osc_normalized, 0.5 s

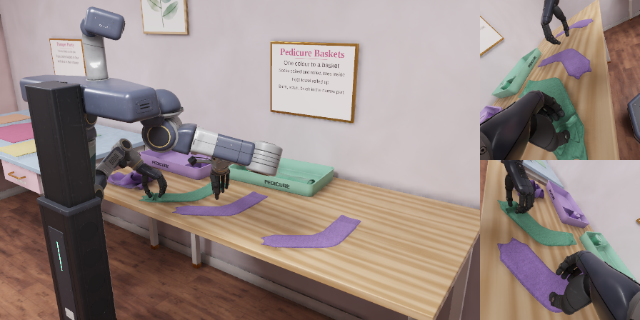R 427 -100 87, 0 1 -100, 71 70 1, 35, tips 15 22 124, 21 72 125, 4 71 125, -12 71 121, -28 74 109. L 382 208 23, 1 -7 -100, -58 81 -6, 26, tips 15 -26 125, 21 -67 125, 4 -67 125, -13 -68 122, -28 -70 109. Base. Camera -740 -1130 751, 75 58 -32, 61 -79 -2

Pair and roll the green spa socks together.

[0.000, 0.000, 0.000, 0.000, 0.000, 0.000, 0.28, 0.000, 0.000, 0.000, 0.000, 0.000, 0.000, 0.000, 0.000, 0.000, 0.000, 0.000, 0.000, 0.000, 0.000, 0.000, 0.002, -0.003, -0.022, 0.000, 0.000, 0.000, 0.45, 0.000, 0.000, 0.000, 0.000, 0.000, 0.000, 0.000, 0.000, 0.000, 0.000, 0.000, 0.000, 0.000, 0.000, 0.000, 0.000, 0.000, 0.000]
